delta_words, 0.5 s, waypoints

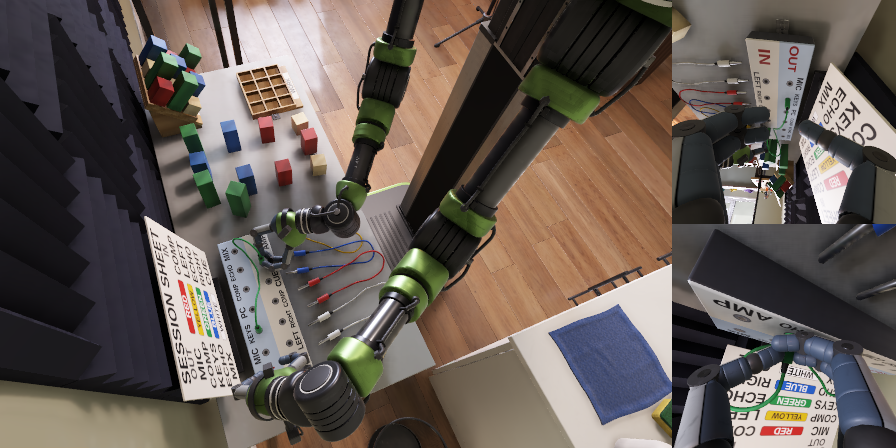R -119 909 349, -62 65 -44, 73 28 -62, 0, tips 0 -8 126, 12 -3 126, -12 16 133. L -60 770 79, -12 92 37, -93 2 -35, 28, tips 0 23 130, 12 -22 131, -12 -22 131. Base. Camera 1747, 6 89 44, 100 -7 0

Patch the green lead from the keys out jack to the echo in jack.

R down 1 tipaway 0 open 23t500490502i500525504m500504497 L right 0 close 1t500500500i500500499m500501500 B500500500
